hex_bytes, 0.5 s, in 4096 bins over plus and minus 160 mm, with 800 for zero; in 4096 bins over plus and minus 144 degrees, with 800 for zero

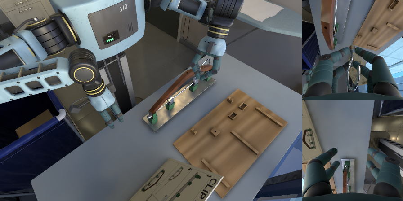R -166 490 276, 5 100 -6, -64 8 76, 69, tips 19 -43 131, 19 43 131, -19 43 131, -19 -42 132. L 164 428 395, -20 90 -38, 87 -1 -50, 9, tips 19 12 131, 19 -13 131, -19 -6 128, -19 7 128. Base. Camera 682, -3 83 56, 100 4 0

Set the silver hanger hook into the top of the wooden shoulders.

7FC8037FE80080080061B80080080080080080080080080080080080098358E8337F98037FEFFF80081F8148007D881A8007DF81D80082281C800800800
